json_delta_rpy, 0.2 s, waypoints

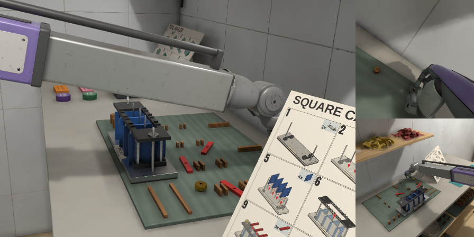R 935 -130 817, 1 0 -100, 97 -25 1, 2, tips 18 31 105, 19 62 104, 7 33 79, -9 30 72, -17 31 62. Base. Camera 300 -744 1229, 43 84 -32, 90 -44 4

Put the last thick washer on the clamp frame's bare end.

{"arm": {"position": {"x": 0.0, "y": 0.0, "z": 2.0}, "rotation": {"roll": -0.3, "pitch": 0.3, "yaw": -0.6}, "grip": 0.00, "thumb": {"thumb_x": -1.1, "thumb_y": 2.8, "thumb_z": -2.1}, "index": {"index_x": 0.2, "index_y": -3.7, "index_z": -1.7}, "middle": {"middle_x": 0.1, "middle_y": -0.8, "middle_z": -2.8}, "ring": {"ring_x": -0.1, "ring_y": -0.7, "ring_z": -2.9}, "little": {"little_x": 0.9, "little_y": 0.3, "little_z": -1.8}}, "base": {"forward": 0.0, "left": -0.1, "turn_left": 0.0}}
